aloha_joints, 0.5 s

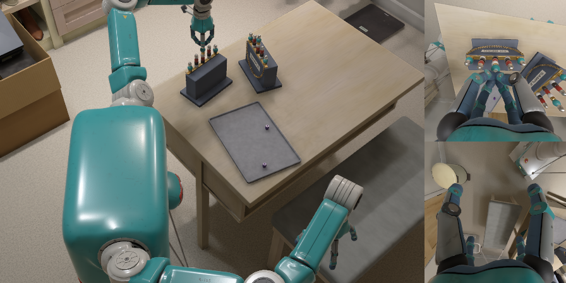R joints 98 46 -71 76 -78 99 142, 526 -180 302, 0 0 -100, 0 100 0, 126, tips 0 -73 123, 72 0 123, 0 72 123, -72 0 123. L joints 50 121 -71 91 -63 73 69, 271 675 224, 1 0 -100, 4 100 0, 0, tips 0 6 123, 7 0 123, 0 -7 123, -7 0 124. Torso joints 449. Base. Camera 173 -791 1514, 6 61 -79, 100 -8 1
[0.876, 2.118, -1.234, 1.586, -1.092, 1.280, 1.203, 0.00, 0.000, 0.006, 0.123, 0.007, 0.000, 0.123, 0.000, -0.007, 0.123, -0.007, 0.000, 0.124, 1.703, 0.806, -1.246, 1.332, -1.364, 1.730, 2.476, 1.00, 0.000, -0.073, 0.123, 0.072, 0.000, 0.123, 0.000, 0.072, 0.123, -0.072, 0.000, 0.123, 0.449, 0.000, 0.000, 0.000]

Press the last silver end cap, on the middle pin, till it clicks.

[0.881, 2.131, -1.206, 1.586, -1.087, 1.323, 1.204, 0.00, 0.000, 0.000, 0.119, -0.004, 0.000, 0.118, 0.000, 0.004, 0.118, 0.004, 0.000, 0.118, 1.704, 0.810, -1.244, 1.336, -1.362, 1.731, 2.476, 1.00, 0.000, -0.073, 0.123, 0.072, 0.000, 0.123, 0.000, 0.072, 0.123, -0.072, 0.000, 0.123, 0.448, 0.000, 0.000, 0.000]
